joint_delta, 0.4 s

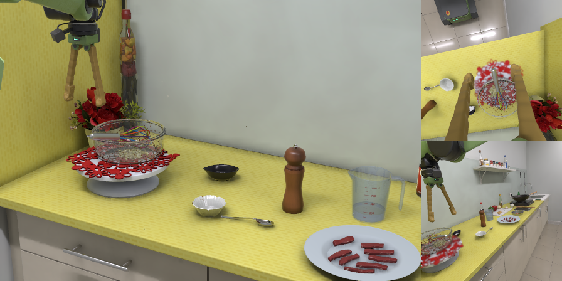R joints -25 36 103 1 93 25, 798 349 1162, -6 0 -100, 0 100 0, 84. Torso joints 303. Camera -454 -716 1631, 82 46 -34, 49 -87 0

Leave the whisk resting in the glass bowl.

R488449504485466512512
